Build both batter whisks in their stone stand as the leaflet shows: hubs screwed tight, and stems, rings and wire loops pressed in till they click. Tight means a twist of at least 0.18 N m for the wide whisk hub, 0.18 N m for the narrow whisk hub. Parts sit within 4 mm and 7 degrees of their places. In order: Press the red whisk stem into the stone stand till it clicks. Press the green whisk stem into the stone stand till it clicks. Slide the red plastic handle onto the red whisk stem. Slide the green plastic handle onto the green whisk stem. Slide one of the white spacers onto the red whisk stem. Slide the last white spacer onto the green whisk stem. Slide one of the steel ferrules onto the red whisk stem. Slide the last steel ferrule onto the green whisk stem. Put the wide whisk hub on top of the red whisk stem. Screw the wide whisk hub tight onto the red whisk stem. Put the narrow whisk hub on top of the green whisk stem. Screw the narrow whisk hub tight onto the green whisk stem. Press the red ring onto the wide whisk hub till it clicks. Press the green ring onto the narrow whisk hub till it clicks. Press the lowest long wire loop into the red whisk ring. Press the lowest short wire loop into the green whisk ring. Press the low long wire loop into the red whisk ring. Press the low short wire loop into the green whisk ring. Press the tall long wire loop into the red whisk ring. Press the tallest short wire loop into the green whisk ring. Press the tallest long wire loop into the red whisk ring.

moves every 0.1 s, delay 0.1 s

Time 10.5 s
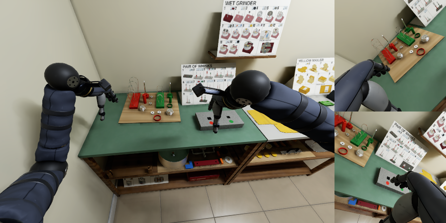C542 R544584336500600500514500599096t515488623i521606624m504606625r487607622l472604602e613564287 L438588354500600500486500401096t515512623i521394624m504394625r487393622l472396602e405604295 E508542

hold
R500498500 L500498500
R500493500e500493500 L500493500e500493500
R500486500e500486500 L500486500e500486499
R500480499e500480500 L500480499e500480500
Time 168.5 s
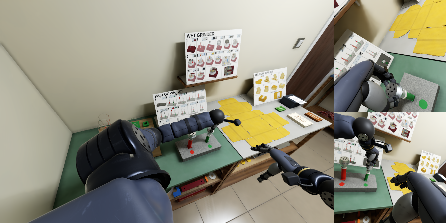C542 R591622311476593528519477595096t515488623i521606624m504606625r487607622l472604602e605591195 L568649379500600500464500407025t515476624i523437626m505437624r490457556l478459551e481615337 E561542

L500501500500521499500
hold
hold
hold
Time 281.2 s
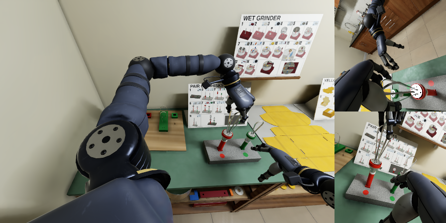C542 R591621311476593528518476595096t515488623i521606624m504606625r487607622l472604602e605590195 L574593349523597512453501589035t514489625i515422625m506455562r490457556l478458551e476549364 E561542

L499512502
L500512502t502488499i501510499
L499511503
L499505503
L499499503
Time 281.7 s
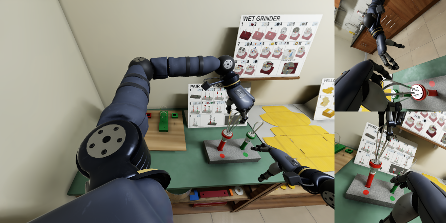C542 R591621311476593528518476595096t515488623i521606624m504606625r487607622l472604602e606591195 L574594349524596512453501588036t514489624i515423625m506454561r490457556l478458551e476550364 E561542

L499496503i501511499
L500494502
hold
Lt500490499
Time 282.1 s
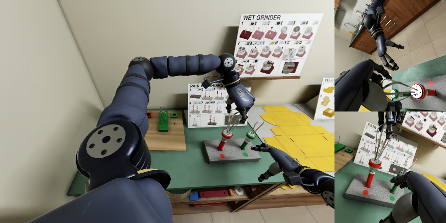C542 R590622311476593527518477595096t515488623i521606624m504606625r487607622l472604602e605590194 L573593349522597511454500589035t515488624i516421625m506455563r490457556l478458551e476550364 E561542

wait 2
Lt500495500i500507500
Lt501500500i500501500
Lt500502500i500499500
L499497500t500503500i500498500
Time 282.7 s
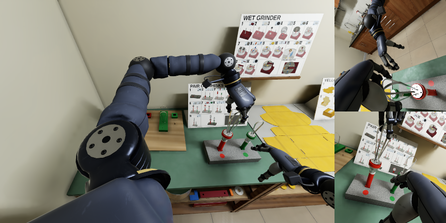C542 R591621311476593528518477595096t515488623i521606624m504606625r487607622l472604602e605590194 L574593349523597512454500589037t516489625i516419626m506455563r490457556l478458551e476550364 E561542

Lt499504500i500497500
Lt500505500i500494500m500501503r500501502l500501501
Lm500501507r500500504l501502505
L500500500t500502500m500502507r500501504l500502503
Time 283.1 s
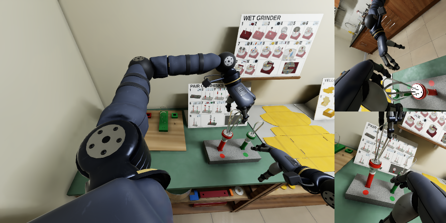C542 R591622311476593528518477595096t515488623i521606624m504606625r487607622l472604602e605590195 L574592349523597512453500589044t515493625i516414626m506456564r490457557l478458551e476549364 E561542

Lm500501507r500503504l501502505
Lm500500505r500503504l500501504
L500492500r500501504l501501504
L500479500r500499503e502492500
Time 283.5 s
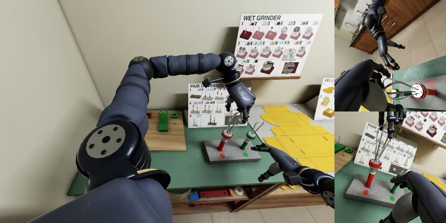C542 R591622311476593528518477595096t515488623i521606624m504606625r487607622l472604602e605590195 L574592349523597512453500589045t515495625i516412626m506457573r490460563l478461557e476549364 E561542

L496469502500499500500m500500501r500500502l501500502e497487499
L488466506500498500500i499500500r500500502l500500501
L475475510500494500500
L461494514500491500500
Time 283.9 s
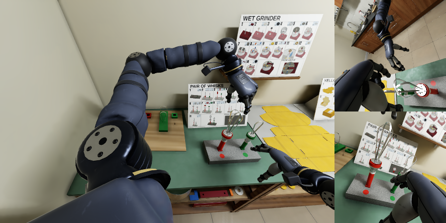C542 R590622311476593528518476595096t515488623i521606624m504606625r487607622l472604602e605591195 L570579351523597512451500587045t515495625i515412626m506457574r490460565l479461560e474546364 E561542

L451511514500488500500
L448516511500487500500
L449517509500486500500
L451519509500485501500
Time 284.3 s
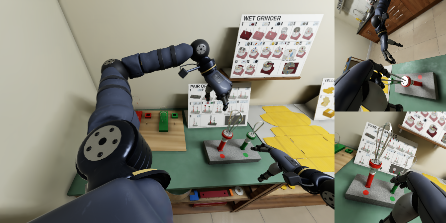C542 R591622310476593527518477595096t515488623i521606624m504606625r487607622l472604602e605591194 L549583356520596517436500577045t515495625i515412626m506457574r490460566l479461560e454550360 E561542

L452520511500484501500
L454520515500483500500
L457521521500483500500
L460522528499483501500e469509475
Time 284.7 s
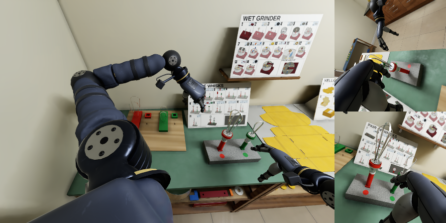C542 R591622311476593528518477595096t515488623i521606624m504606625r487607622l472604602e605591195 L528592363516596521419500558045t515495625i515412626m506457574r490460566l479461560e431556349 E561542

L465522534500483501500e478508480
L470521538500483500500e485505485
L473522541500484500500e489503489
L475523542500484500500e493502493
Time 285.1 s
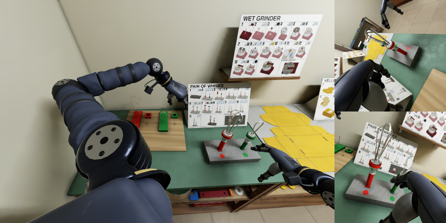C542 R591622311476593528518476595096t515488623i521606624m504606625r487607622l472604602e605591195 L513602378509597524407501535045t515495625i515412626m506457574r490460566l479461560e420559340 E561542

L476524541501485501500e497500497
L475527539501485501500e498499498
L475531534501486500500e499500499
L474535529500488500500e499504498
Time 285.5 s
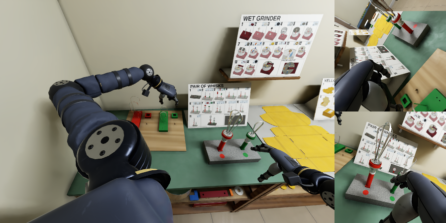C542 R591622311476593528518476595096t515488623i521606624m504606625r487607622l472604602e605591194 L501613396503597525401500513045t515495625i515412626m506457574r490460566l479461560e418559338 E561542

L479536520500491500500e500505499
L488535511501494500500e502501502
L495526504501496500500
L500511500
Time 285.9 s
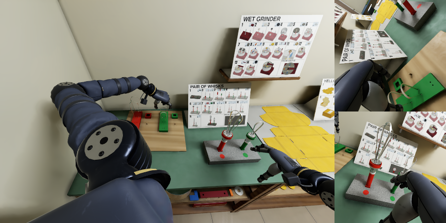C542 R591622311476593527518477595096t515488623i521606624m504606625r487607622l472604602e605591194 L494629403500597525400500501045t515495625i515412626m506457574r490460566l479461560e419561338 E561542

hold
L500499499
hold
hold
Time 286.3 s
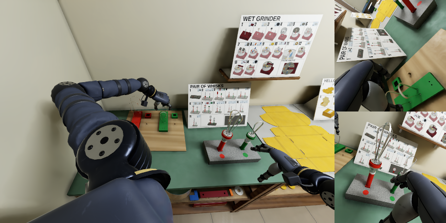C542 R591622311476593528518476595096t515488623i521606624m504606625r487607622l472604602e605591195 L494630404500597526400500500045t515495625i515412626m506457574r490460566l479461560e419561339 E561542

L500510500500499500500t500497500i500502500
L500520500500498500500t500496500i500503500
L500521500
L501518500t500497500i500503500
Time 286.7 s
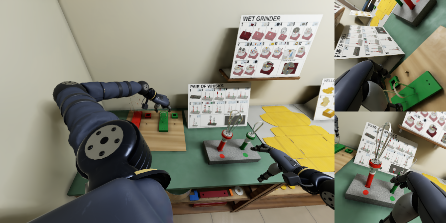C542 R591622311476593528518476595096t515488623i521606624m504606625r487607622l472604602e605591195 L494636404500597526400500498041t515492625i515414626m506457574r490460566l479461560e419561339 E561542

L500514500t500497500i500503500
L500511499t500501500i500499500
L500506499t500496500i501503500m500500499r500500499l500500499
Lt500499500i500502500m499500500r500500501l501500500
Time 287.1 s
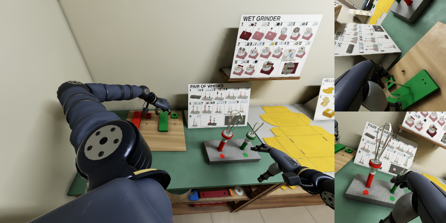C542 R591622311476593528518477595096t515488623i521606624m504606625r487607622l472604602e605591194 L494642403500597525400500498039t515490625i515416626m506457574r490460566l479461560e421561341 E561542

Lt500497500i500503500r499500500
Lt500501500i500499500m500500501r500500501
Lt500496500i500504500m501500500r500500499l500500499
Lt500494500i500507500r501500500l499500500
Lt500499500i500501500l500499500
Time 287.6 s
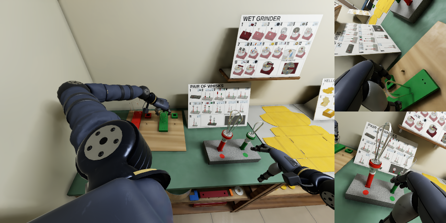C542 R591622311476593528518477595096t515488623i521606624m504606625r487607622l472604602e605591194 L494642404500597526400500498033t515487625i515420626m506457574r490460566l479461559e421562341 E561542

Lt500493499i500506499m500500499r500500499l500500499
Lt500496500i500506500m499500500r499500500l501500500
Li500506500
Lt500499500i500501500m500500501r500500501l500500501
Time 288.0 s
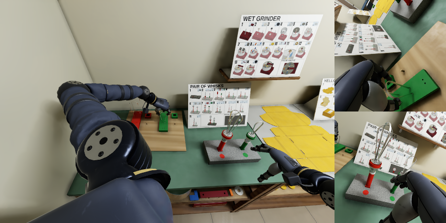C542 R591622311476593528518477595096t515488623i521606624m504606625r487607622l472604602e605591194 L494642404500597526400500498026t515482624i515425626m506457574r490460565l479461559e421562341 E561542

Lt501495499i501505499m500500499r500500499l500500499
Lt500490498i501509498m500500497r500500497l500500497
Lt500489498i501511498l501500497
L500499500t500488498i501512498m500500497r500500497l501499497
L500496500m500500497r500500497l501499498
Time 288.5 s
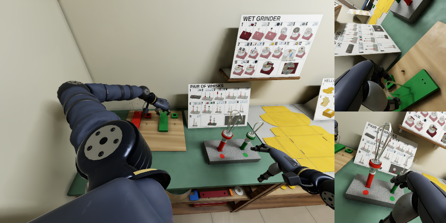C542 R591622311476593528518477595096t515488623i521606624m504606625r487607622l472604602e605591194 L494642403500597526400500498024t515480624i515426625m506457571r490460563l479461557e421562341 E561542

L500492500m500500497l501500498
L500488499t501488498m500500497r500500497l500500498
L500485499
L500483500m500500497r500499497l500500498
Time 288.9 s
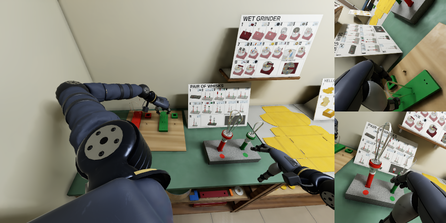C542 R591622311476593527518477595096t515488623i521606624m504606625r487607622l472604602e605591194 L494639403500597526400500498024t515480624i515427625m506457568r490460560l479460554e420561340 E561542

L500483500
L500489500m500500497r500499498l500499498
hold
hold
